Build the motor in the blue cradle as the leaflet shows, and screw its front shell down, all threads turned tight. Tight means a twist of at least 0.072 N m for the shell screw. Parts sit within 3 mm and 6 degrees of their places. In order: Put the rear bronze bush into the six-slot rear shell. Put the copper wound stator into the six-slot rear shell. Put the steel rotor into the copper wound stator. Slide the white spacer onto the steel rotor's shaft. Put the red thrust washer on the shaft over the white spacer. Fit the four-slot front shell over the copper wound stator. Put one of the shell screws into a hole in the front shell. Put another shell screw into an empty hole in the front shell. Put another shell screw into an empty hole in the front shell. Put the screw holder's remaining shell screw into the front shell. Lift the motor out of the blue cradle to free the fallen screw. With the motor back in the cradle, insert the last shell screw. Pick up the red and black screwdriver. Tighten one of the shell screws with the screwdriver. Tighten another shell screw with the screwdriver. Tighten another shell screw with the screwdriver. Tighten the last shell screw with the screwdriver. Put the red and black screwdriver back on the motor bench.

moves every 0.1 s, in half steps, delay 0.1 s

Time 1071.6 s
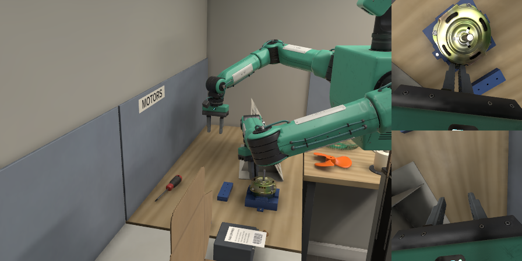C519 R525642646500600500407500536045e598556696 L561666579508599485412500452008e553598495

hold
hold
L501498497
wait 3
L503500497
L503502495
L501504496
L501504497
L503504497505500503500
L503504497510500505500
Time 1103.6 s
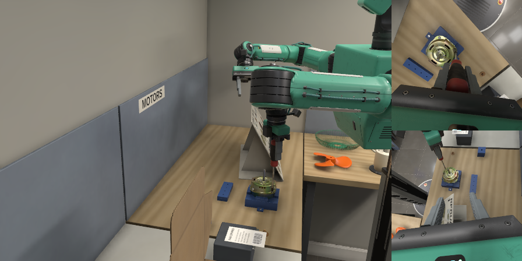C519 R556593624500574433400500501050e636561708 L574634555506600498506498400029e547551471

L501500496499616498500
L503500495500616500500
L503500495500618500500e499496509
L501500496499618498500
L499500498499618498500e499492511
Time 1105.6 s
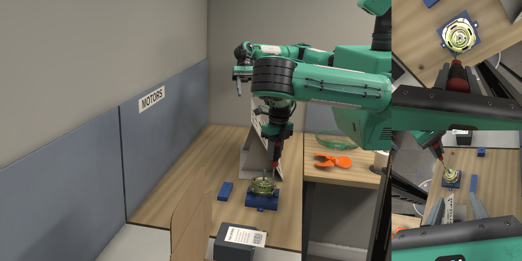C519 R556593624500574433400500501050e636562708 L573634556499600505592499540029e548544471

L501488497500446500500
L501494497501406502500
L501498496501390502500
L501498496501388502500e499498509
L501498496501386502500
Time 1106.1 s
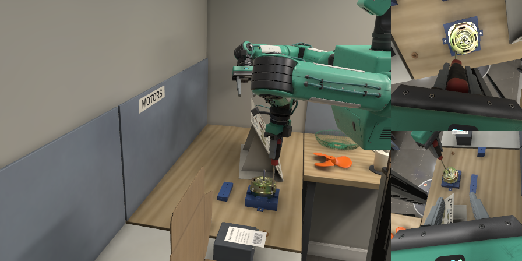C519 R556593624500574433400500501050e636562708 L573633555496600503545499589029e548544472

L501498497501386502500
L503498497500386500500e497506511
L503498495502386499500
L503498495501386502500
L505498494501388502500e500504506
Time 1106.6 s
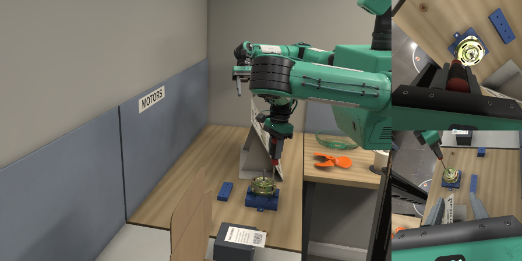C519 R556593624500574433400500501050e636561708 L573633555495600497452500588029e548545474

L506498498501388502500
L504498499501386502500
L503498497501386502500e499506503
L505498496501388502500
L506498498501386502500e499502498
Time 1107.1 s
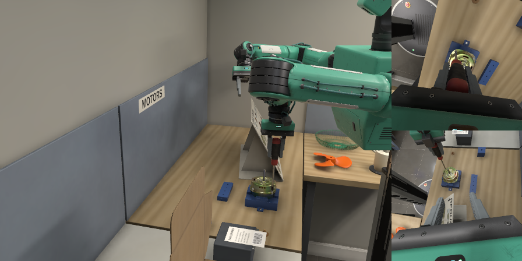C519 R556593624500574433400500501050e636561708 L574633555500600493401499489029e547546475

L504500499501386502500
L502498499501386502500
L504498499501388502500e501498489
L504498499501388502500
L503498501501386502500
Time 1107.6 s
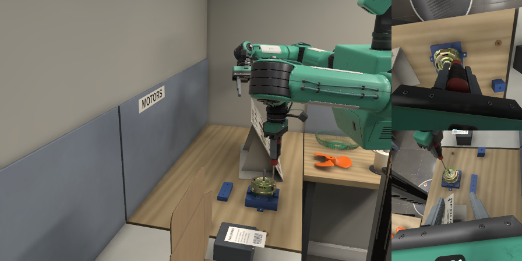C519 R556593624500574433400500501050e636562708 L574633555504600495453498412029e548547473

L503498501500386500500
L502500499502394499500e502500493
L502506499501436502500
L501510497
L504508499500500500500
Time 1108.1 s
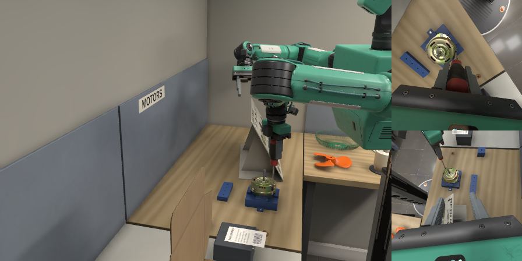C519 R556593624500574433400500501050e636561708 L574633555506600500542498409029e548546471

hold
hold
L503502495500550500500
L503502495499598498500
L501502496499616498500
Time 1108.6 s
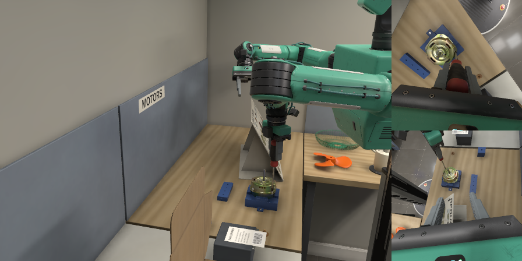C519 R556593624500574433400500501050e636561708 L574634555505600499528498404029e548547472

L501502496499620498500e498500515
L503502495500620500500
L503502495500620500500
L501502496499620498500
L499502496499620498500e500498506
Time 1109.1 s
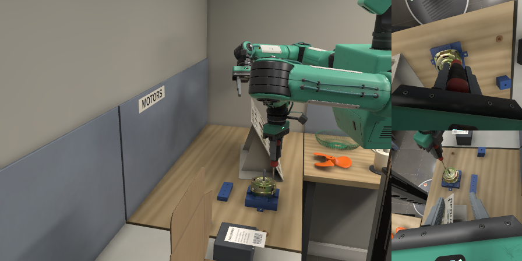C519 R556593624500574433400500501050e636561708 L574634555502600494420498440029e547547475

L499502496499618498500
L499502498499618498500
L499502498500620500500e501494502
L499502498500620500500
L499502498500620500500
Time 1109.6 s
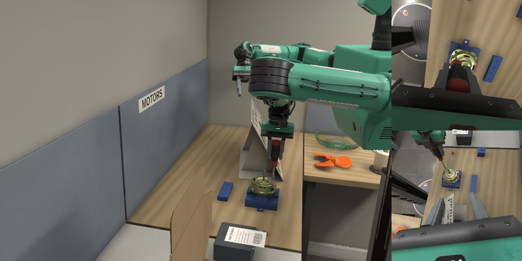C519 R556593624500574433400500501050e635562708 L574634555497600494406499534029e548546476

L500504500500620500500e501494496
L500504500499618498500
L500504500499620498500
L502504499500620500500e501494489
L502504499500620500500
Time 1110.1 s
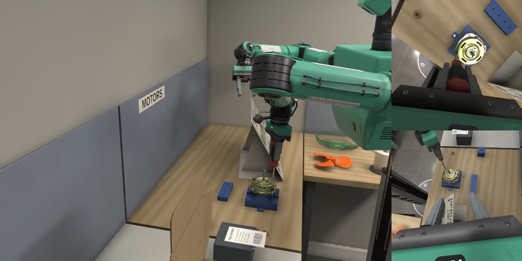C519 R556593624500574433400500501050e635562708 L573634555495600499489500599029e548544474

L502504499500618500500
L504504499500618500500
L504504499500620500500e501500496
L504502499500612500500
L504496499500562500500
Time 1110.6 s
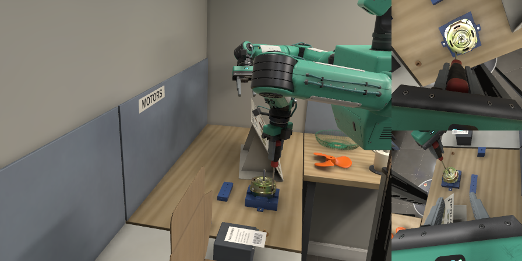C519 R556593624500574433400500501050e635562708 L574634555498600504584499554029e548543472

L501490497500504500500
L501490497500448500500
L501494497501408502500e500494508
L501498497501392502500
L501498496501386502500
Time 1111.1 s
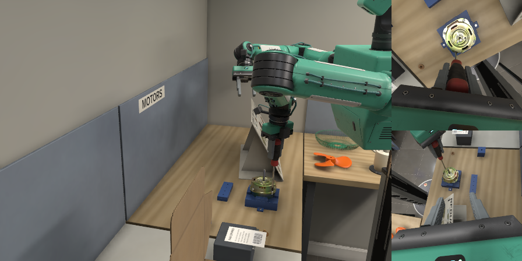C519 R556593624500574433400500501050e636562708 L573633555498600504578499563029e549542472

L501498496500386500500e499498509
L503498495502386499500
L503498497501386502500
L503498497501388502500
L503498497501388502500e498502507
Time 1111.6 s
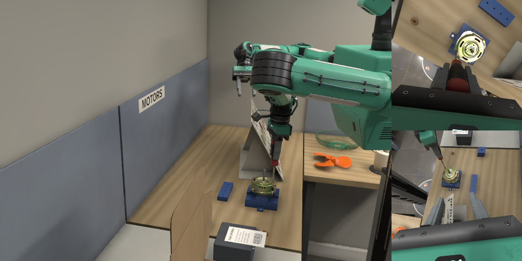C519 R556593624500574433400500501050e636562708 L573633555495600499482500598029e548542475

L503498495501386502500
L503498495501386502500
L505498496503386501500e499506504
L505498496501386502500
L506500498501386502500
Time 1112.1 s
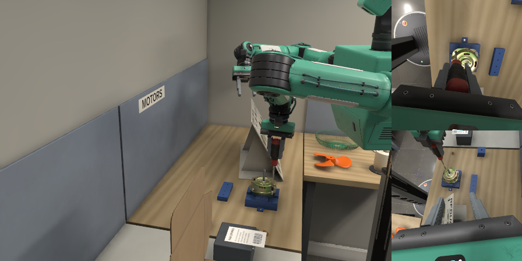C519 R556593624500574433400500501050e636562708 L574633554497600494405499531029e548543476

L506500498501388502500e499502498
L504498499501388502500
L504498499500386500500
L504498499502386499500e501500491
L502498499501386502500
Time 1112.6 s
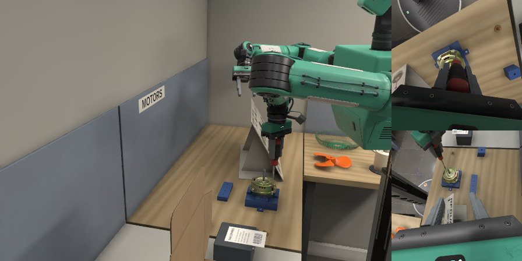C519 R556593624500574433400500501050e636562708 L574633555503600494427498431029e548544475

L502498499501386502500
L503498501501386502500
L503500501501396502500e501496497
L502506499500438500500
L503510497
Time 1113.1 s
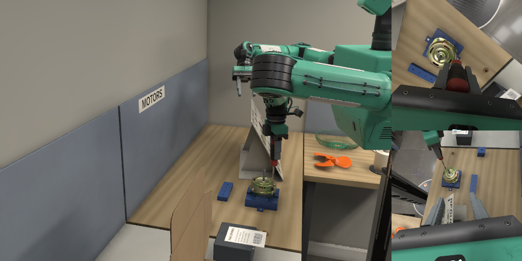C519 R556593624500574433400500501050e636561708 L574634555506600500529498404029e548543473

L503508497
hold
hold
L501504496500550500500
L503504495500600500500
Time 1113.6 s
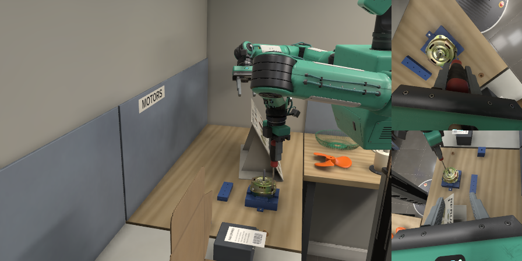C519 R556593624500574433400500501050e636561708 L574634555506600500532498405029e548544473

L501504496500616500500
L501504496500618500500e499504517
L501504496500620500500
L501504496500620500500
L499504496500620500500e500502513
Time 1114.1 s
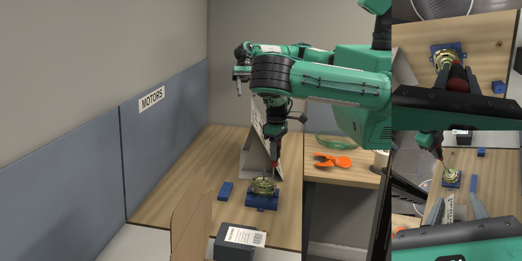C519 R556593624500574433400500501050e635561708 L574634555504600495436498423029e548544475

L499504496499620498500
L499504498500620500500
L499504498500620500500e500500508
L499504498500620500500
L499504498500620500500e502494499
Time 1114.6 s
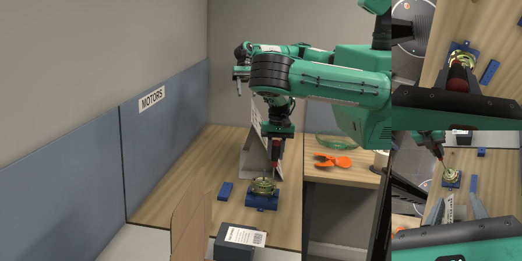C519 R556593624500574433400500501050e635561708 L574634555497600494406500534029e548543477

L499504498499618498500
L500504500499618498500
L500504500500620500500e500498494
L502504499500620500500
L502504499500620500500
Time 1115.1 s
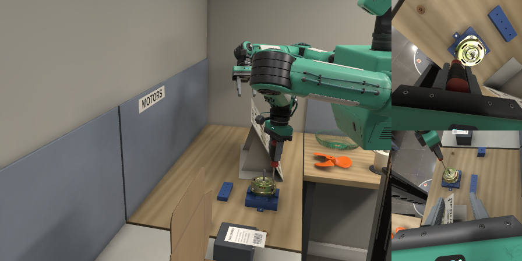C519 R556593624500574433400500501050e635561708 L573634555495600499488500599029e548542475

L502504499499620498500e502500493
L502504499499620498500
L504504499500620500500
L504504499500620500500e500504500
L504504499500610500500
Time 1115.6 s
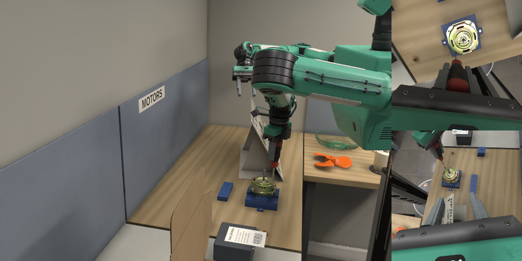C519 R556593624500574433400500501050e635562708 L573635555498600504584499554029e549541472

L504498499500562500500
L503492497500506500500
L501490497501448502500e503490501
L501494497501406502500e502488506
L501496497500390500500
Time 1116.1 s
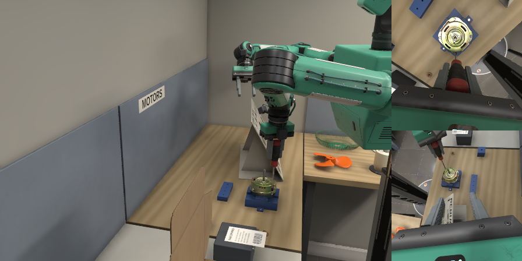C519 R556593624500574433400500501050e636562708 L573634555498600505589499545029e549540473

L501496497500388500500
L501498496501388502500
L501500496501386502500e498502515
L503498495501386502500
L503498495501386502500
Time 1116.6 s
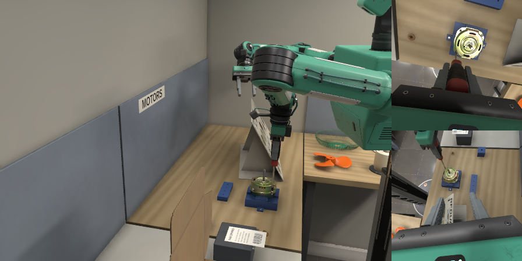C519 R556593624500574433400500501050e635562708 L573633555495600501514500599029e549540475

L503498497503386501500e499504511
L503498497503386501500
L503498495501388502500e500502508
L505500496500388500500
L506498498501386502500
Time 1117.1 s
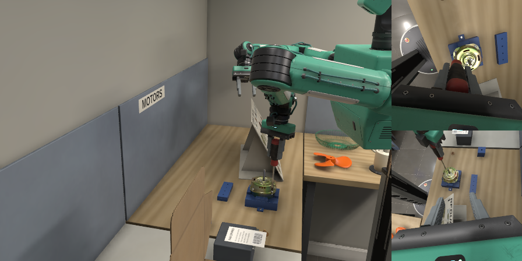C519 R556593624500574433400500501050e636562708 L573633554496600495420499560029e548540477

L503498497501386502500e499502504
L503500497501388502500
L505500496501386502500e499502498
L506498498501386502500
L503496501503388501500e502496493
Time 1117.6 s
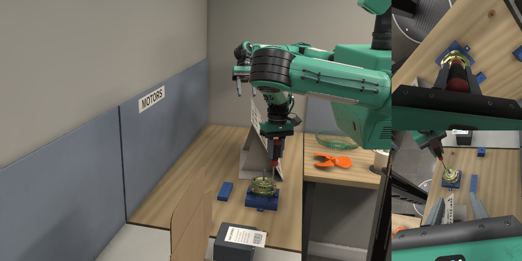C519 R556593624500574433400500501050e636561708 L574634554501600493410498457029e548541477

L503498501503388501500
L504498499500386500500
L504498499500386500500e503494495
L502500499501394502500
L502504499501436502500
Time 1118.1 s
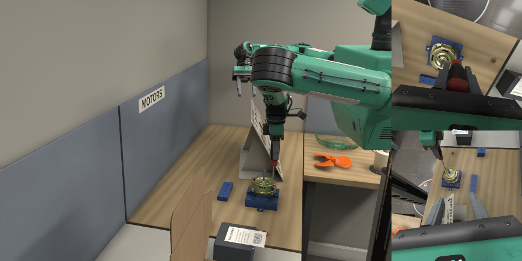C519 R556593624500574433400500501050e636562708 L574634555506600498494498400029e549540475

L501510497
L501508497
L501504497
hold
hold
L501504496500550500500
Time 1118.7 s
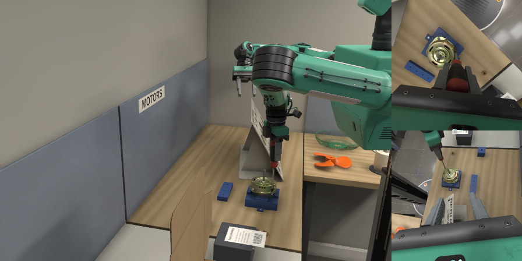C519 R556593624500574433400500501050e635562708 L574635555506600499522498403029e549540475

L503504495500600500500
L503504495500618500500e497508511
L501504496498620501500
L501504496497620499500
L499506496499618498500e499502509
